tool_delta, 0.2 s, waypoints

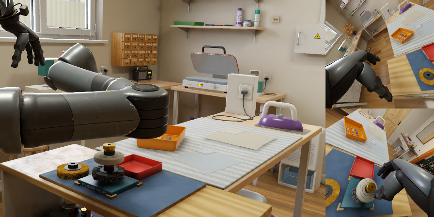R -140 266 1024, 0 100 -2, 84 1 54, 46, tips 16 16 123, 26 79 124, 6 78 125, -13 40 66. L -419 98 1145, 0 100 0, -30 0 -95, 96, tips 17 13 122, 29 -106 123, 6 -107 125, -18 -107 121. Camera 1291, 1 19 98, 100 -4 0

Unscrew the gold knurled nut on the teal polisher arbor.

R499498516500500500501t500500500i500500500m500500500r500500499 L500500500
